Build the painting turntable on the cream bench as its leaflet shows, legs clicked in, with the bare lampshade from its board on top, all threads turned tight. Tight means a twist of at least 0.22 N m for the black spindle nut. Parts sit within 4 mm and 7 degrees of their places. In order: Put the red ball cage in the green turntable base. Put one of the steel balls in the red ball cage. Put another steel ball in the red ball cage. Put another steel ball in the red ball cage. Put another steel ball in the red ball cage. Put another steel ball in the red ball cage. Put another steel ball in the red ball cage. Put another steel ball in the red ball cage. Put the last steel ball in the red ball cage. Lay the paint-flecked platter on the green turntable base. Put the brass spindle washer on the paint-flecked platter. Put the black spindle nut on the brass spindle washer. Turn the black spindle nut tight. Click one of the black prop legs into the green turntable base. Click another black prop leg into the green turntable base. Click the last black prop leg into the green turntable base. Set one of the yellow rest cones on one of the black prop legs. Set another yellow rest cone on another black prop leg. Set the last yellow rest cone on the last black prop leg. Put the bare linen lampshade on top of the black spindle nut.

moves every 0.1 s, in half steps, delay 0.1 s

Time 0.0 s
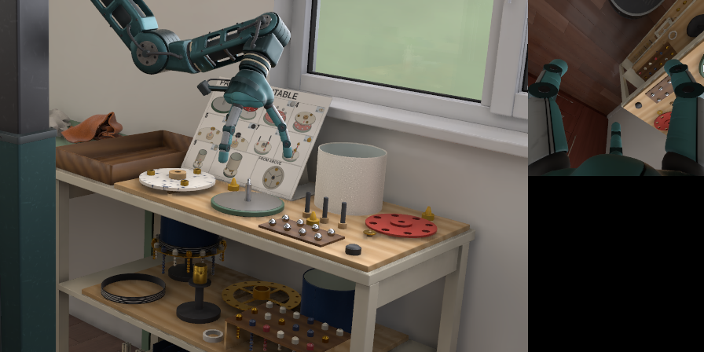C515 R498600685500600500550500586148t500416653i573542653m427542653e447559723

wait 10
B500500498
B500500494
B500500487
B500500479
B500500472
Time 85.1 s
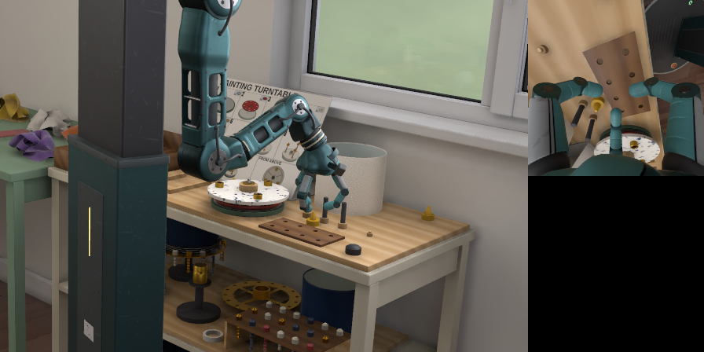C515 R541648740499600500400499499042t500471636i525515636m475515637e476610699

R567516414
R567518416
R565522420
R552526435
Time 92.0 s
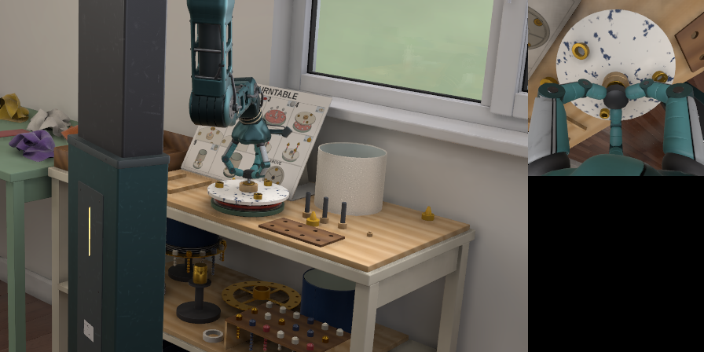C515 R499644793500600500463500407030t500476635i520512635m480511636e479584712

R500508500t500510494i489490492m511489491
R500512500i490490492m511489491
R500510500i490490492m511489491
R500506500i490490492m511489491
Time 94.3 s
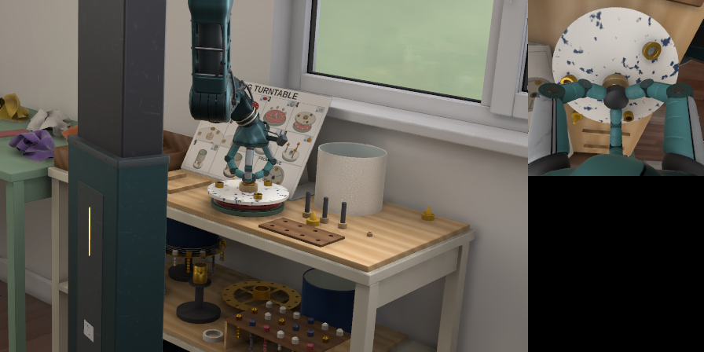C515 R499646793500600500408500461030t500476635i520512635m480511636e478582721

R500500500500596500500i493491495m508490494
R500500500500596500500i493491495m508490494
R500500500500596500500t500506497i494494497m506493496
R500500500500596500500t500502499i498497499m502497499
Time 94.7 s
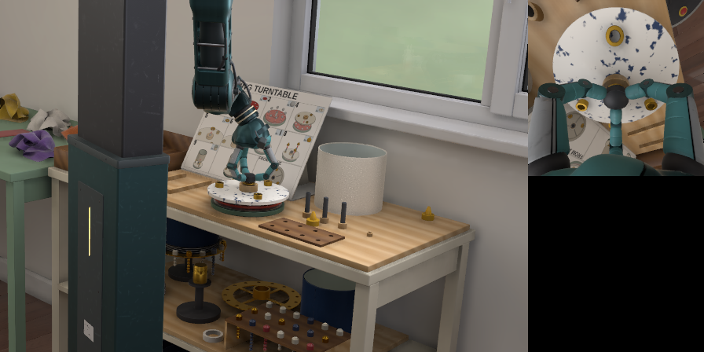C515 R499646793500600501407500537030t500476635i520512635m480512636e478576736

R500500500498582500500t500499500i501500500m499500500
R500500500498512500500t500499500
R500502500500434502500t500498500i502501500m499501500
R500502500500392502500t500498500i502501500m498501500
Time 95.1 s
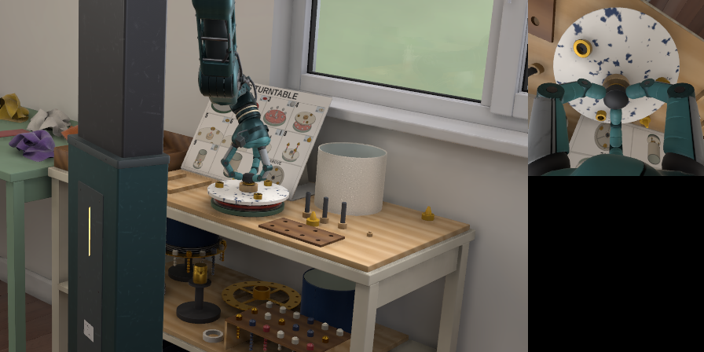C515 R499646793500600500422500563033t500475635i522513636m479512636e479575738

R500498498500384500500t500497500i502501500m497502500
R500498498502384498500i502501500
R500500500502384500500
R500500500502386500500t500499501m499501500
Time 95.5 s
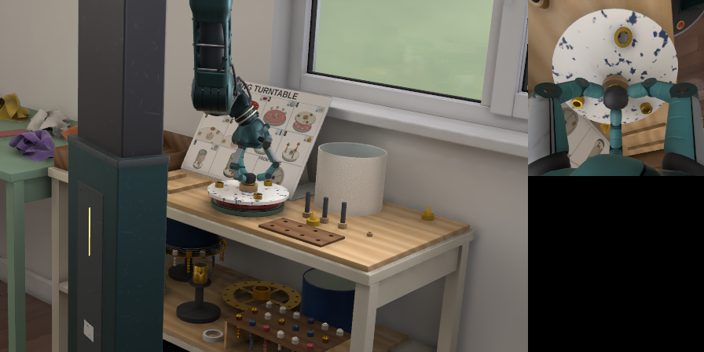C515 R499646793500600499401500485039t500472635i524514636m476514636e478581724

R502500502502386500500t500504501i498499500m502499500
R502500500502392500500t500506501i496498500m504498500
R500500500504400500500
R500498500504452500500t500499500i496498500m503498500
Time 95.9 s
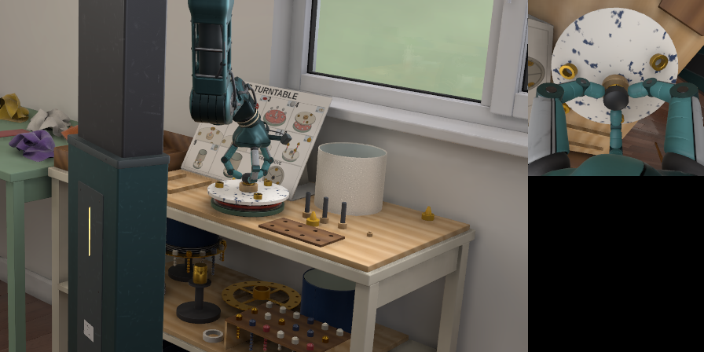C515 R499646793500600498434499425035t500475636i523513636m477513636e478583715

R500500500502526500500t500504497i493496496m507496496
R500500500500580502500t500511493i486492491m515491490
R500500502500604500500t500514491i484491487m518489486
R500498502500612500500t500512493i486492490m516491489
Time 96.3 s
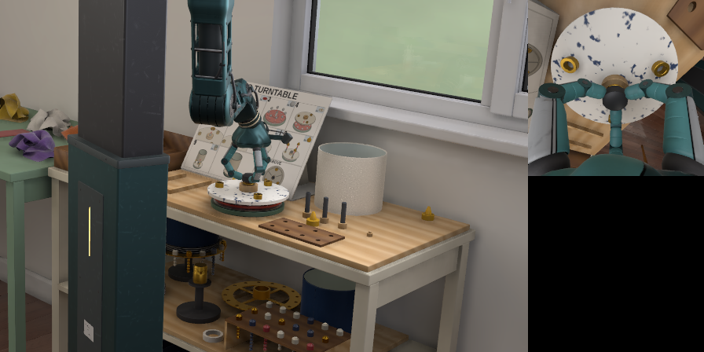C515 R499646793499600500432499427030t500476636i519511635m480512636e478583715

R500498502500616498500t500511494i488493491m514491490
R500498502500616500500t500510495i489493493m513492491
R502498502500616500500t500508495i490494493m512493492
R502498502500616500500t500506497i493496496m508495495
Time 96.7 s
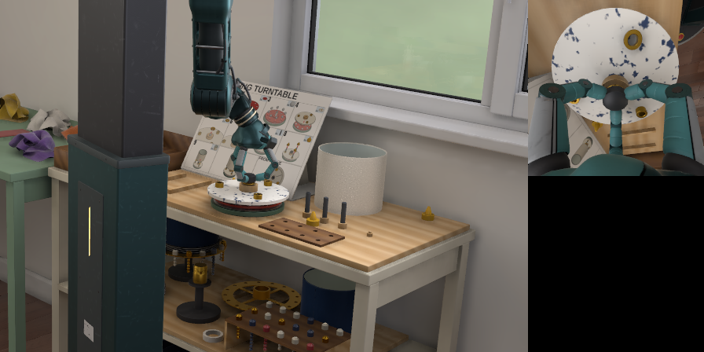C515 R499646793500600501401500510029t500476636i519511635m480512635e478579731

R502498502498618500500t500501499i498499499m502499499
R502498502498590502500t500499500i501500500m499500500
R502498500498506502500t500498500m499501500
R502498500500428502500t500498500i501501500m498501500
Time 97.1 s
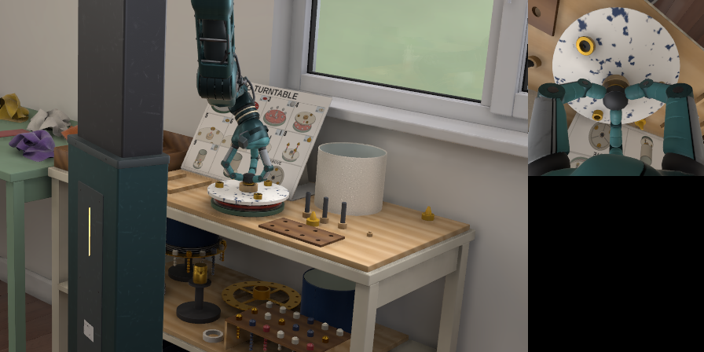C515 R499646793501600500429500571032t500475636i521512635m479512636e480574740

R498500500500390502500t500497500i501501500m498501500
R500500498500384500500t500497500i501501499m498501500
R500500498500384500500t500498500m498501500
R500500498500384500500
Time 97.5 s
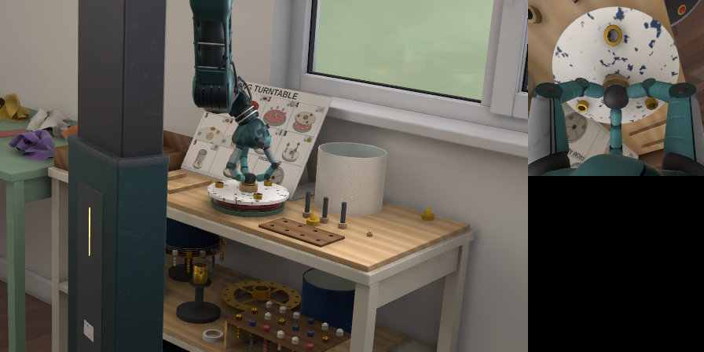C515 R499646793500600500400500502037t500472636i523513635m477513636e478580727

R500502500502384502500
R500502500502386502500t500505501i498499502m503498501
R500500500502394500500t500506501i497498502
R500500500502406500500m504498500
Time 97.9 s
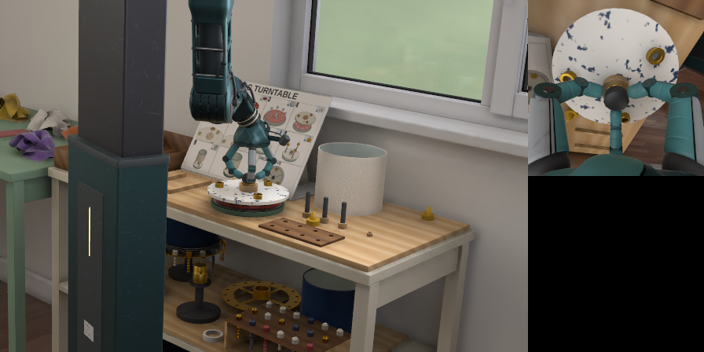C515 R499646793500600499430499428036t500474636i522513636m477513636e478583715

R500500500502466500500t500501499i498499499m503498498
R500500500502540500500t500506495i490494493m510494493
R500502500500588500500t500511493i485491489m516491489
R500500500500606500500t500509495i489493492m512493492
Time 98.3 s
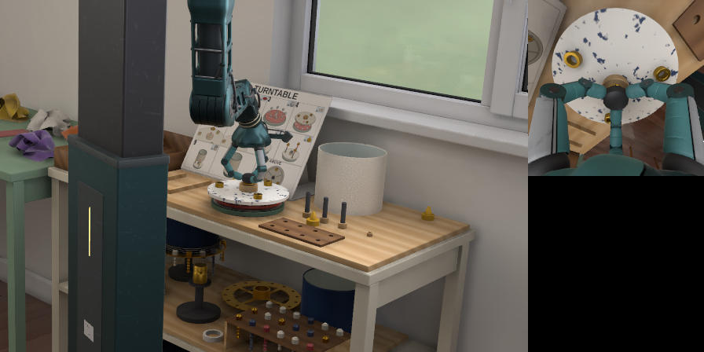C515 R499646793500600500442500418031t500476636i520512636m479512636e478583714

R500498500500612500500m512493492
R500498500500616500500t500509495i488493492m513492492
R500498502500616500500
R500498502500616500500i489493493m512493493
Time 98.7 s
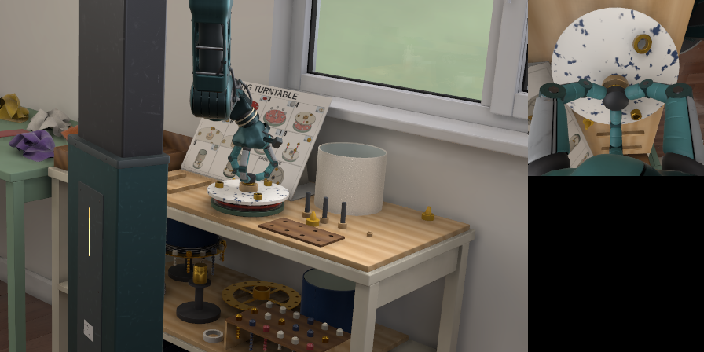C515 R499646793499600500401499484030t500477635i520511635m480512635e477581724

R500498502500616500500t500505497i494496496m507496496
R500498502500616500500t500501500i499499500m501500500
R502498500498574500500t500499500i501500500m499500500
R502498500498488502500t500498500i501501500m499501500
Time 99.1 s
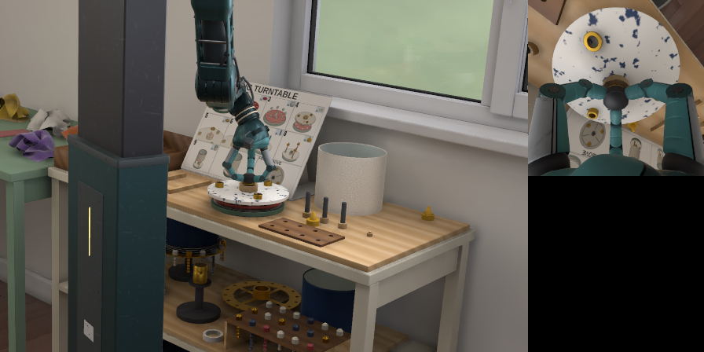C515 R499646793501600501427500568031t500476636i521512636m479512636e480574741

R500500500500416502500t500498499i501501499m498501499
R498500500500386500500t500497499i501501499m498501499
R500500498500384500500t500497500i501501499m498501500
R500500500500384500500t500498500
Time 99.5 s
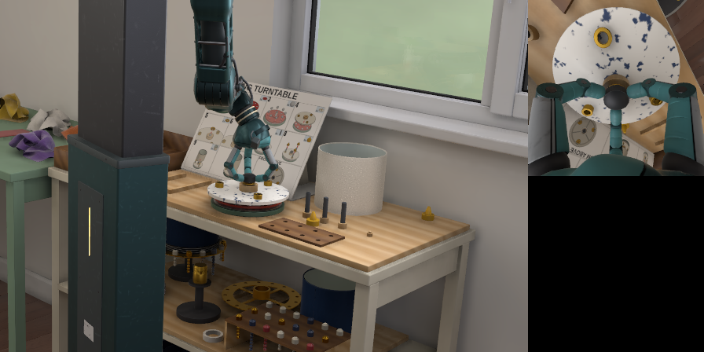C515 R499646793500600500404500529035t500474635i523513635m478513635e478578733

R500502500502384500500t500499501i501501501m499501501
R500502500502384502500i501501501
R500500498502388502500t500506501i497498501m504498501
R500498498502396500500
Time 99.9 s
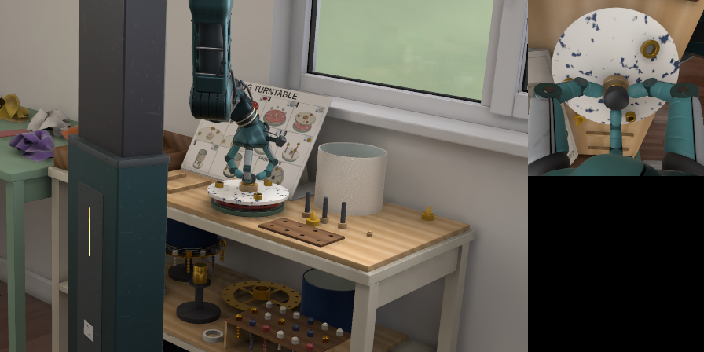C515 R499646793500600499414499448039t500472636i524514636m476514636e478582719

R500500500502408500500
R500502500502442500500t500501498i497498498m504498497
R500502500502478502500t500507495i490494493m511493492
Rt500512492i483490488m518490487
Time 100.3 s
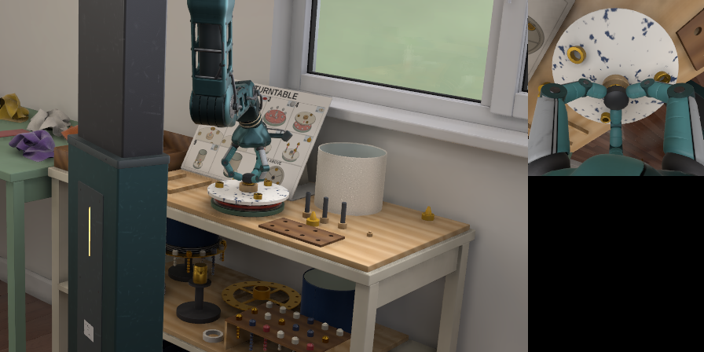C515 R499646793500600499461500408032t500476637i521512636m479512637e479584713

Ri485491489
R500498500500506500500t500509495i488493493m513492491
R500498500500538500500t500506496i492495495m510494494
R500500500500574500500t500505497i492496496m509495495
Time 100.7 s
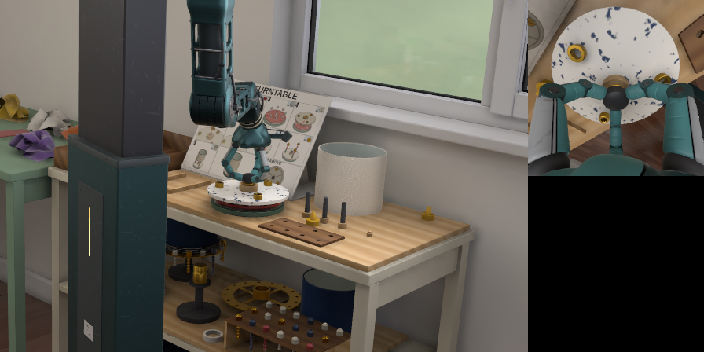C515 R499646793500600500461500408030t500477636i520512635m480512636e479584712

R500500500500598500500i493496496
R500500500500608500500t500506497i492495496m509494494
R500500500500614500500t500507496i491495495m511494493
R500498500500616498500i490494494
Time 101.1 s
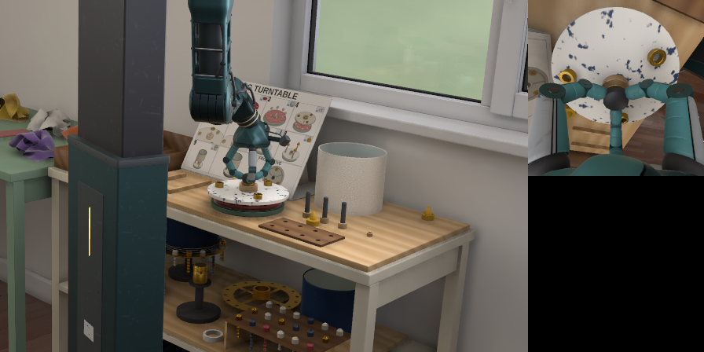C515 R499646793499600500414499448030t500477635i520512635m480512636e478583718

R500498502500616500500
R500498502500616500500i491495495
R500498502500616500500t500503498i495497498m505497497
R500498502498614500500t500499500i499500500m501500500
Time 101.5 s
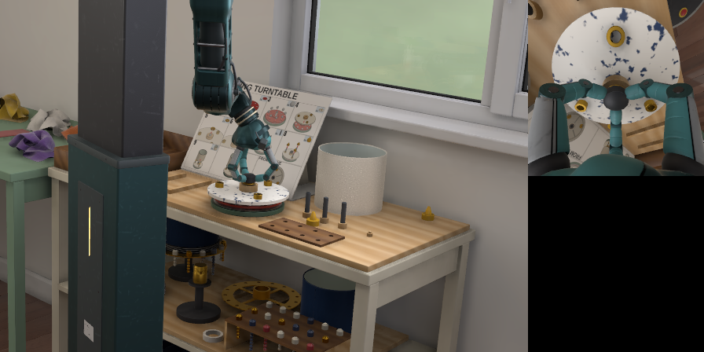C515 R499646793500600501404500529030t500477635i520512635m480512636e478578732

R500498500498558502500i501500500m499500500
R500500502500470502500t500498500i502501500m499501500
R500500500500406502500t500498500m498501500
R500500498500386500500t500498500i502501500m497502500
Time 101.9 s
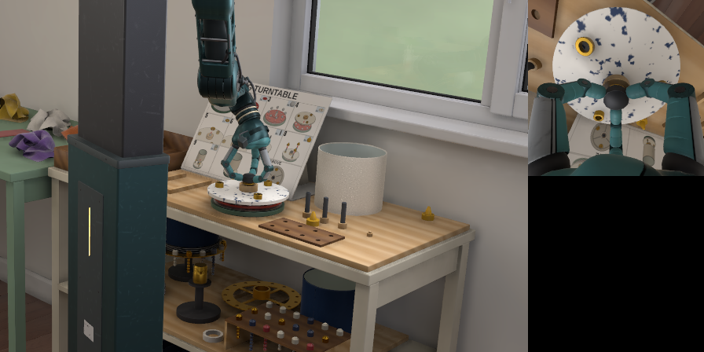C515 R499646793500600500415500553034t500474636i522513636m479512636e479576736

R500500498500384500500t500498500m498501500
R500500500502384500500m498501500
R500502500502384500500
R500502500502386500500t500501501i500500501m500500501
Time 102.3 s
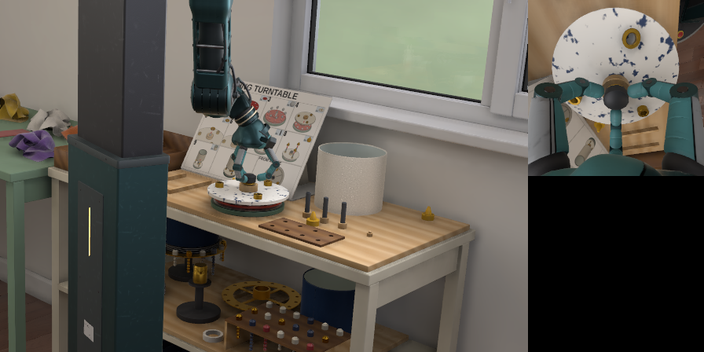C515 R499646793500600500404500473039t500472636i524514636m476514636e478582721

R500500498502390500500t500506501i497498501m504498500
R500498500502398500500
R500500500502426502500t500501500i498499500m502499500
R500500500502496502500t500504497i494496496m507496496
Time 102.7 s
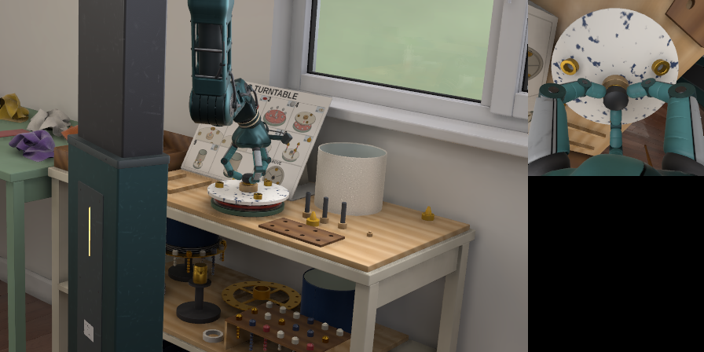C515 R499646793500600499449500414033t500476637i522513637m478513637e478584713

R500500500500560500500t500510493i486492490m514492490
R498500500500598500500t500513492i484491489m517490488
R500500502500610500500
R500498502500616500500t500511493i486492491m515491490
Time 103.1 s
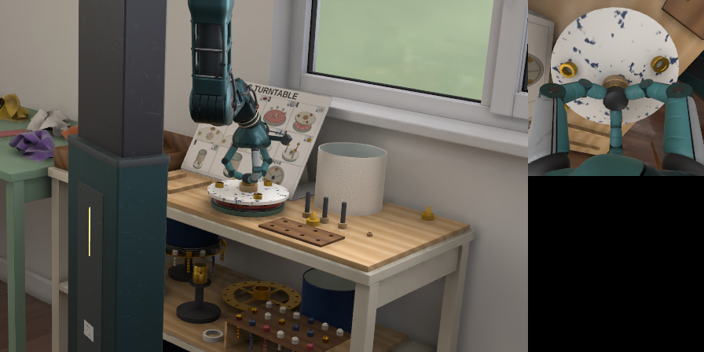C515 R499646793499600499424499435030t500477636i520511635m480512635e478583716

R500498502500616498500t500510494i487492492m514492491
R500498502500616498500t500509494i488493492m513492491
R500498502500616500500t500507495i490494494m511493493
R500498502498616502500t500503498i496497498m505497497
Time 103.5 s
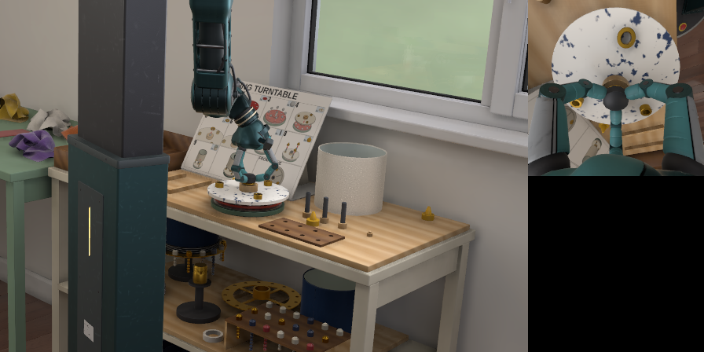C515 R499647793500600501401500512030t500477636i520511635m480512636e478579729

R502498502498612502500t500499500i500500501m500500501
R502498502498542500500t500499500i501501500m499501500
R502498500498454500500t500498500i501501500m498501500
R498500500500400502500t500498500i501501499m498501499
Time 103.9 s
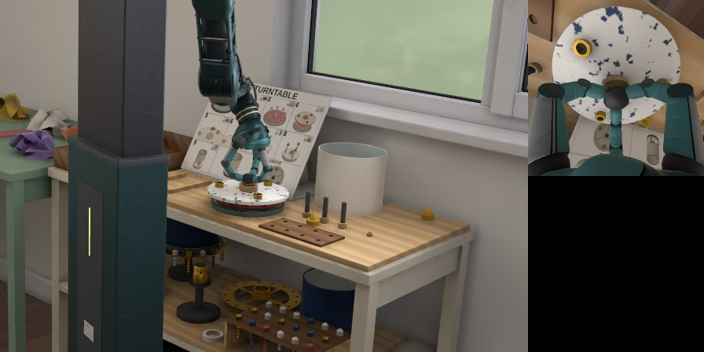C515 R499646793500600501428500569033t500475636i522512636m479512636e480573741

R500500498500386500500t500498500i501501499m497502500
R500500498500384500500t500498500i501501499m498501500
R500500498500384500500
R500502498500384500500
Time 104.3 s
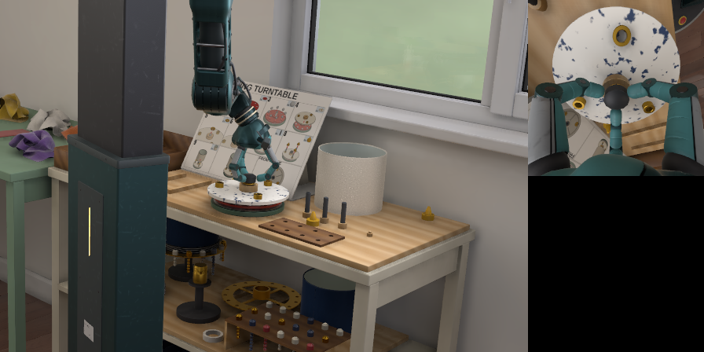C515 R499646793500600500400500500038t500473636i523513635m476514636e478580728

R500502498502384500500t500503501i500500502m501500501
R500500498502392500500t500506501i497498502m504498501
R500500500502400500500i497498501
R500500500502438500500t500500499i498499500m501499500
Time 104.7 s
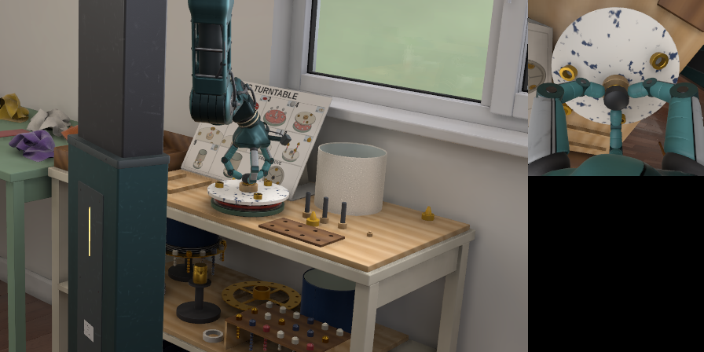C515 R499646793500600499432499427036t500475637i523513636m477513637e478583715

R500500500502510502500t500504497i494496496m506496496
R500502498500570502500t500510493i487492490m514492490
R500500500500602500500t500514492i483490488m518490487
R500500500500612498500t500512493i486492490m515491489
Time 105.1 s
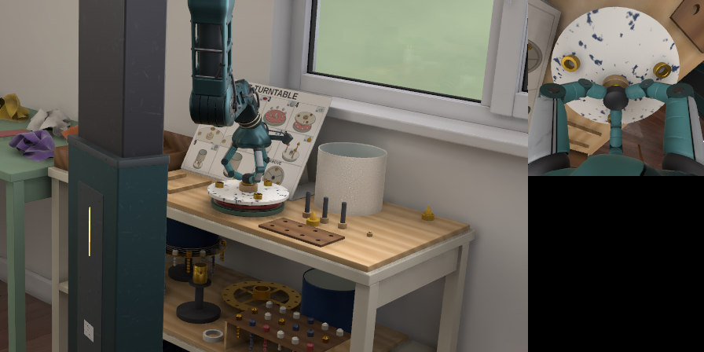C515 R499647793499600500428499431030t500477635i520512635m480512635e478583717

R500498500500616498500t500511494i487492491m514492490
R500498502500616500500t500510494i488493492m513492491
R500498502498616500500t500509495i489493493m512492492
R500498502500616500500t500506496i492495495m509494494
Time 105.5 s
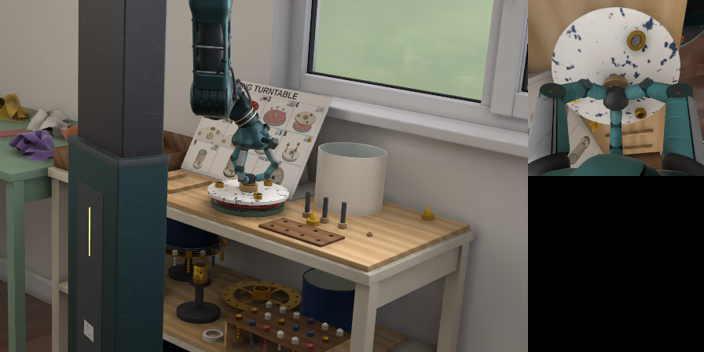C515 R499647793500600501400500506030t500477635i520512635m480512635e478579731

R500498502500616500500t500502499i497498499m503498499
R500498502500600502500t500499500i501500500m499500500
R500498500498524502500t500499500
R500500500500440502500t500498500i501501500m498501500
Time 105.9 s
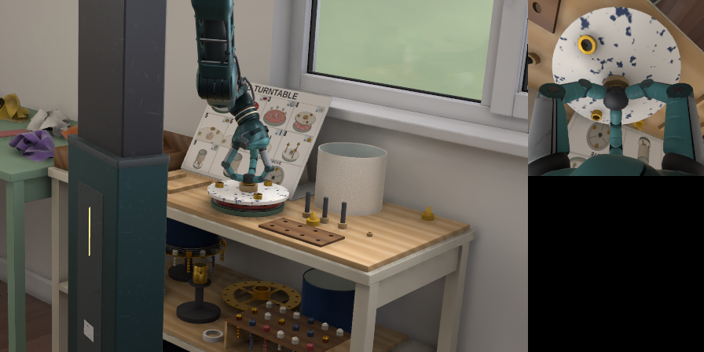C515 R499646793500600501430500571032t500476636i521512636m479512636e480574741

R500500500500394502500t500498500i501501500m498501500
R500500500500384500500t500497500i502501500m497501500
R500500500500384500500i502501499
R500500498500384500500t500499500
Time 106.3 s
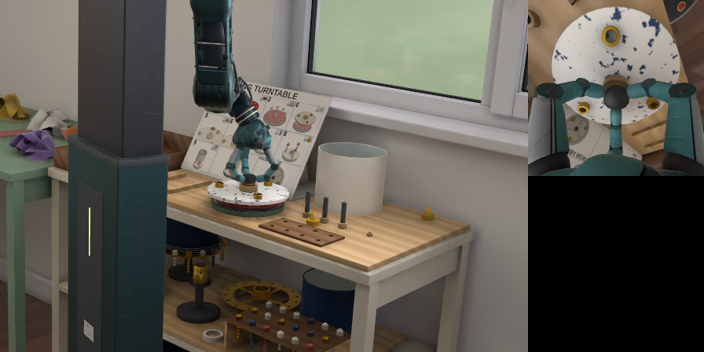C515 R499646793500600500400500506037t500473636i523513636m477513636e478580728

R500500498502386500500t500499500i501501500
R500502498502386500500t500504501i499499502m502499501
R500500500502392500500t500506501i497498502m504498501
R500500500502400502500
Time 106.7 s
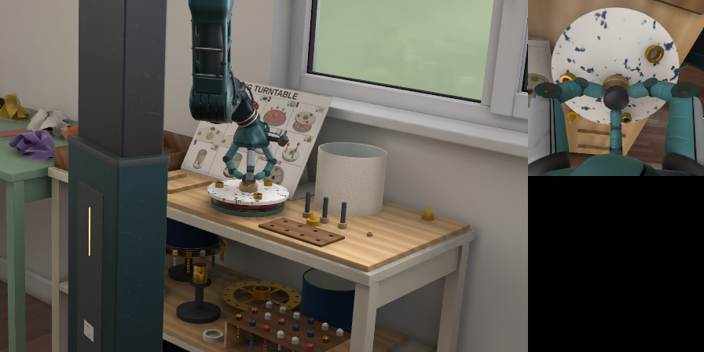C515 R499647793500600499428499431037t500474636i524514636m477513636e478583715

R500500500502452502500t500499500i499500500m501500500
R500502500502526500500t500504496i492495495m508495495
R498502500500580500500t500509493i487492490m514492490
R500500500500604500500t500510494
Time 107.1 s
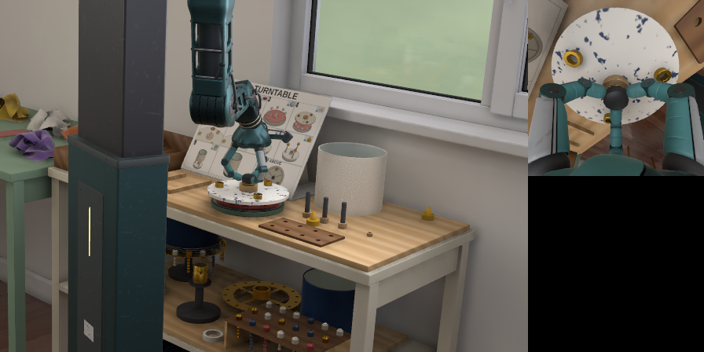C515 R499647793500600500438500421031t500476636i520512636m479512636e478583715

R500498500500614500500i488493492m513492491
R500498500500616500500t500510494i487492491
R500498502500616498500t500510495i488493492
R500498502500616498500t500509495i489493493m512493492
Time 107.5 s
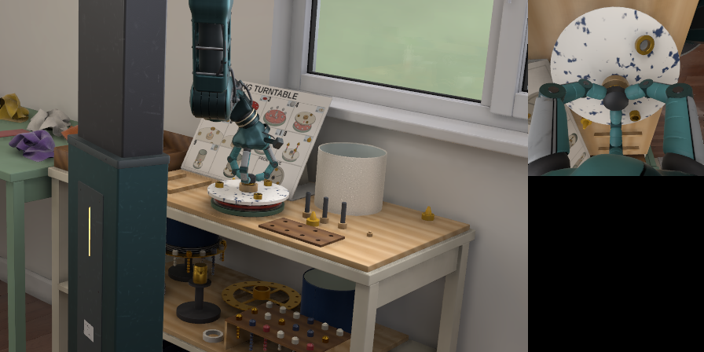C515 R499647793499600500402499480030t500477635i520511635m480512635e478581724

R500498502500616500500t500506497i492495496m508495495
R500498502500616502500t500501499i498499499m502499499
R502498500498588502500t500499500i501500500m499500500
R502498500498506502500t500498500i501501500m499501500
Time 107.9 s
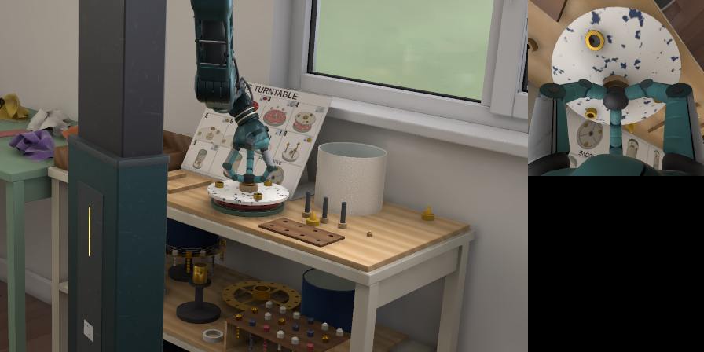C515 R499647793501600501424500566031t500476636i520512635m479512636e480573741

R500498500500428502500t500498500i501501500m498501500
R498500500500390500500t500497500i501501500m498501500
R500500498500384500500i501501499m498501500
R500500498500384500500
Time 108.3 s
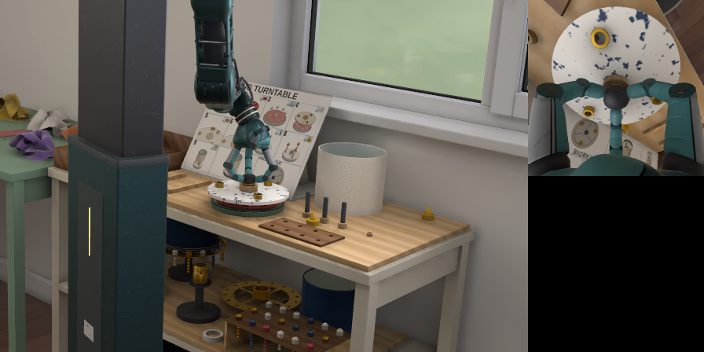C515 R499647793500600500403500523036t500473636i523513636m477513636e478579731

R500500500502384500500t500499500i501501500m498501500
R500502500502384502500
R500502500502386502500t500505501i498499502m503498501
R500500500502394500500i497498501
